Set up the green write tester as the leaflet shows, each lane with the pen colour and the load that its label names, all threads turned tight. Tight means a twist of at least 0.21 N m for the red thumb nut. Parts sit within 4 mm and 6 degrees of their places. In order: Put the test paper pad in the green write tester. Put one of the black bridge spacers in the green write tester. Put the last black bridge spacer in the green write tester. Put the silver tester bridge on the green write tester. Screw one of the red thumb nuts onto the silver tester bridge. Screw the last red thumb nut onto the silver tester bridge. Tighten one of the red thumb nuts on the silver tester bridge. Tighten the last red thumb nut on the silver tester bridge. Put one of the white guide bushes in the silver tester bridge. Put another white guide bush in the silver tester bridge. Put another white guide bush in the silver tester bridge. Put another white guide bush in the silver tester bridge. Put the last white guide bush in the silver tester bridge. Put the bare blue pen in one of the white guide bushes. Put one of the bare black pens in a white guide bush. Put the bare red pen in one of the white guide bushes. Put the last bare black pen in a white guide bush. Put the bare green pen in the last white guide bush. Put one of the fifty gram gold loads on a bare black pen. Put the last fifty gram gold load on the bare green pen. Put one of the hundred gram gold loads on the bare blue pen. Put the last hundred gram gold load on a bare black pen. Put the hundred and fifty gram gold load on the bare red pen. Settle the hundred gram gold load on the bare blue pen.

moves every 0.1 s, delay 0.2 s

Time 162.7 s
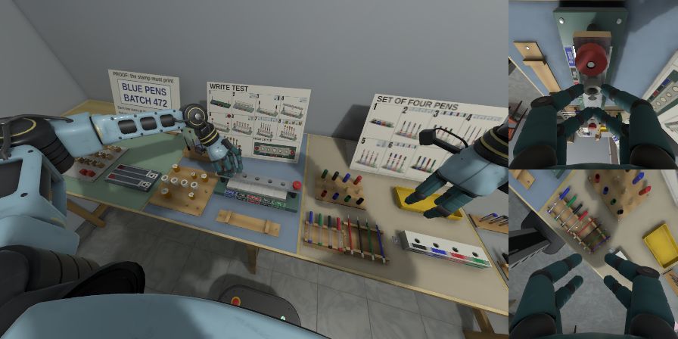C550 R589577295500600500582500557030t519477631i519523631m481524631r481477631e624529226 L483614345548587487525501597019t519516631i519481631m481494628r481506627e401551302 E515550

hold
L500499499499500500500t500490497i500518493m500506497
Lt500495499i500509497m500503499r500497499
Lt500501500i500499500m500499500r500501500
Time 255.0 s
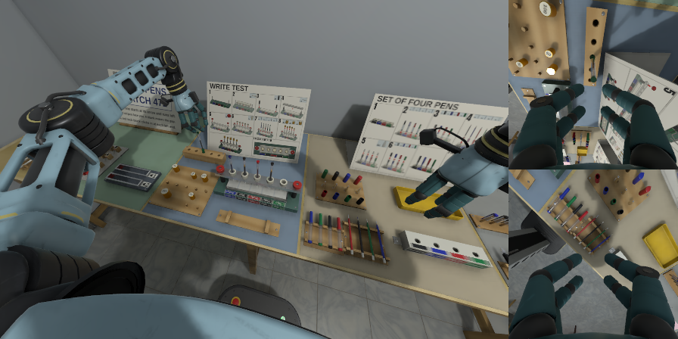C550 R589577294500600500582500558030t519477631i519523631m481524631r481477631e624529226 L447597384526597496515501599023t519520631i519480631m481481631r481519631e417548311 E515550

L499515499
hold
hold
hold
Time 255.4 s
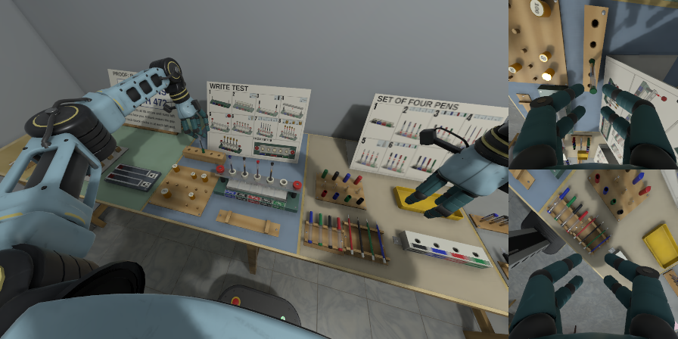C550 R589577294500600500582500558030t519477631i519523631m481524631r481477631e624529226 L447604384525597496516500599023t519520631i519480631m481481631r481519631e416551311 E515550

hold
Lt500495500i500505500m500505500r500495500
hold
Lt500495500i500505500m500505500r500495500
Lt500495500i500505500m500505500r500495500
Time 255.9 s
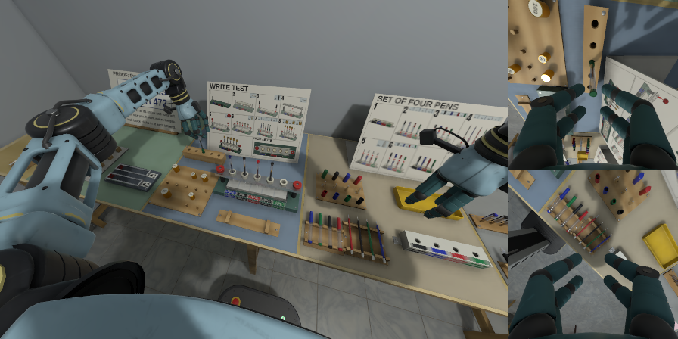C550 R589577294500600500582500558030t519477631i519523631m481524631r481477631e624529226 L447605384525597496516500599019t519517631i519482631m481483631r481517631e416551311 E515550

Lt500495500i500505500m500505500r500495500
Lt500495500i500505500m500505500r500495500
Lt500495500i500505500m500505500r500495500
Lt500501500i500501500m500505500r500495500
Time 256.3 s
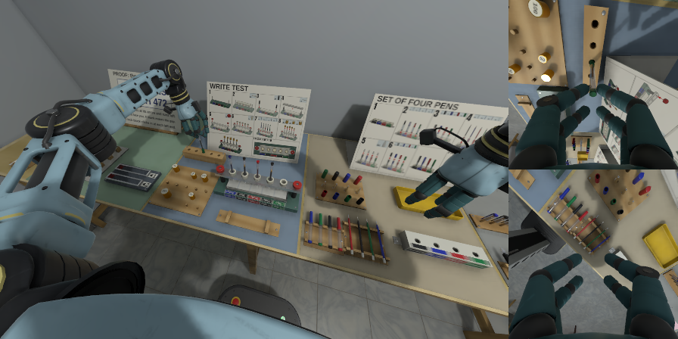C550 R589577294500600500582500558030t519477631i519523631m481524631r481477631e624529226 L447605384525597496516500599008t519511631i519487631m481488631r481512631e416551311 E515550

Lt500501500m500505500r500495500
Lt500496499i500506498m500502499r500498499
Lt500491497i500510496m500506496r500494496
Lt500489496i500515494m500511494r500489494
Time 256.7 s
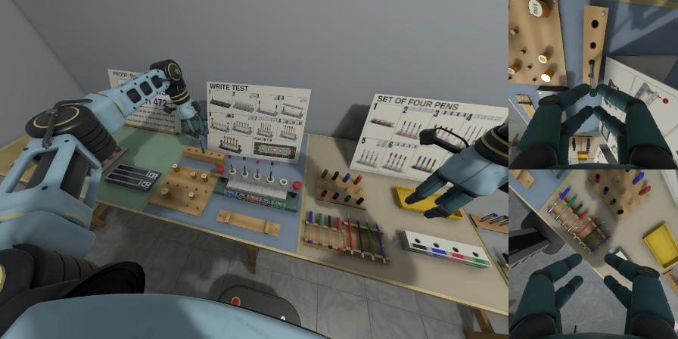C550 R589577294500600500582500558030t519477631i519523631m481524631r481477631e624529226 L447605384525597496516500599008t519512632i519488632m481493632r481507631e416551311 E515550

L500495498i500516493m500511494
L500486498
L500476498t500491496
L500468498
